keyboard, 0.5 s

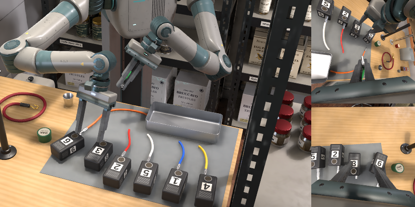R -181 1073 1176, -18 92 -33, -87 0 48, 80. L -81 1009 1379, -54 79 -29, -83 -56 1, 9. Camera 1174, 3 62 78, 100 -4 0

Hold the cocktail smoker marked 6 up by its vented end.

R> a69 f3 w7 e11 z2 L> x9
